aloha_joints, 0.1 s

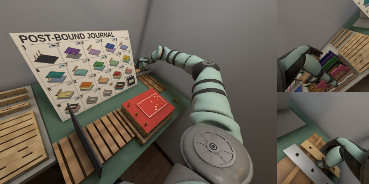R joints 85 92 -85 62 -64 46 145, 626 -569 22, 3 7 -100, 100 1 3, 27, tips 13 20 105, 18 59 105, 4 59 106. L joints 91 105 -31 134 131 -105 92, 430 270 233, 0 0 -100, -100 0 0, 81, tips 13 10 103, 18 -89 104, 3 -90 105. Torso joints 111. Base. Head -44 32. Camera 222 -63 413, 41 -59 -69, -66 -72 22
[1.592, 1.838, -0.543, 2.335, 2.291, -1.831, 1.611, 1.00, 0.013, 0.010, 0.103, 0.018, -0.089, 0.104, 0.003, -0.090, 0.105, 1.484, 1.600, -1.476, 1.074, -1.119, 0.807, 2.536, 0.33, 0.013, 0.020, 0.105, 0.018, 0.059, 0.105, 0.004, 0.059, 0.106, 0.111, 0.000, 0.000, 0.000, -0.772, 0.550]

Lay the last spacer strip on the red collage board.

[1.593, 1.837, -0.543, 2.334, 2.292, -1.832, 1.612, 1.00, 0.013, 0.010, 0.103, 0.018, -0.089, 0.104, 0.003, -0.090, 0.105, 1.484, 1.600, -1.476, 1.073, -1.119, 0.807, 2.536, 0.28, 0.013, 0.021, 0.105, 0.018, 0.053, 0.105, 0.004, 0.053, 0.106, 0.111, 0.000, 0.000, 0.000, -0.772, 0.550]
